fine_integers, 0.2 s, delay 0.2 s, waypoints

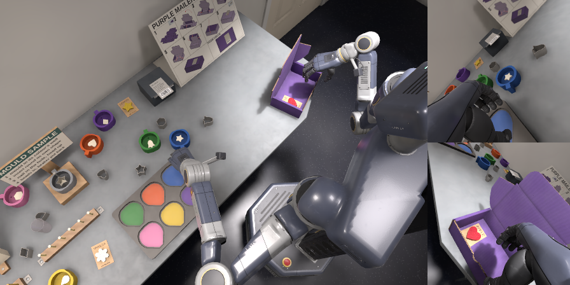R 349 -332 122, 0 0 -100, 77 64 0, 63, tips 15 8 124, 21 86 125, 4 86 125, -12 87 121, -28 89 109. L 481 283 98, 0 1 -100, -96 28 0, 45, tips 15 -17 124, 21 -77 126, 4 -77 126, -13 -77 122, -28 -80 109. Base. Camera 155 503 1183, 27 -30 -92, -74 -68 1
34942,-33212,12154,13369,28402,-26,6260,1500,831,12447,2068,8568,12519,392,8615,12519,-1214,8698,12124,-2773,8871,10940,48127,28300,9771,-18837,25106,85,4540,1465,-1660,12425,2077,-7713,12587,370,-7686,12551,-1273,-7749,12196,-2756,-7986,10926,0,0,0

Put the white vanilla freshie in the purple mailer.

34946,-33225,12147,13374,28406,-16,6274,1514,798,12448,2064,8588,12518,388,8596,12516,-1219,8708,12129,-2771,8869,10944,48177,28323,9736,-18751,25264,94,4527,1453,-1673,12437,2073,-7709,12589,464,-7633,12513,-1269,-7842,12190,-2751,-8003,10925,103,12427,-220
